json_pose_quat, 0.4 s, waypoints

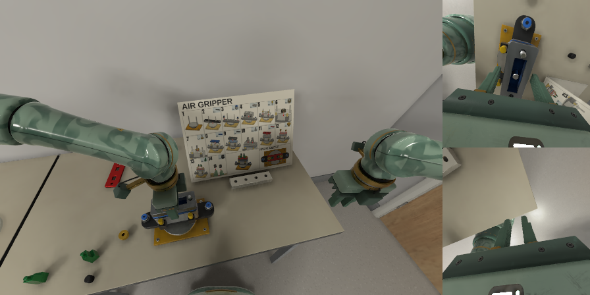R 338 -321 142, 0 0 -100, 1 -100 0, 23. L 339 130 134, 0 1 -100, 98 20 0, 63. Base. Head 0 48. Camera 132 0 591, 67 0 -74, 0 -100 0
{"right": {"position": [0.338, -0.321, 0.142], "rotation": [0.000, 1.000, 0.004, 0.001], "gripper": 0.023}, "left": {"position": [0.339, 0.130, 0.134], "rotation": [0.005, -0.631, -0.776, -0.005], "gripper": 0.063}, "base": [0.000, 0.000, 0.000], "head": [-0.001, 0.837]}

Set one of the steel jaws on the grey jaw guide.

{"left": {"position": [0.339, 0.130, 0.151], "rotation": [0.003, -0.631, -0.776, -0.001], "gripper": 0.058}}
